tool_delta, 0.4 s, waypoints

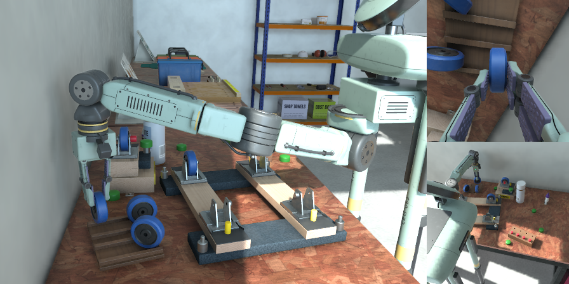R -254 408 845, 0 100 -1, -85 0 -53, 25. Base. Camera 513, 1 31 95, 100 -3 0

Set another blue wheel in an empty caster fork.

R523467420500500504490 B500500500
